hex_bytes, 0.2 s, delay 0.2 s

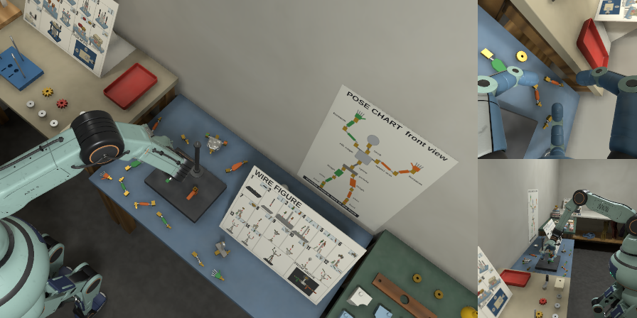R -187 1381 745, -49 57 66, 53 -41 74, 54, tips 0 -35 136, 31 18 137, -31 18 137. Base. Camera 2192, 8 89 44, 100 -9 0

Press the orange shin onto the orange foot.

7488BE8E1A6372948A9DD800800800800800800800800800800800800
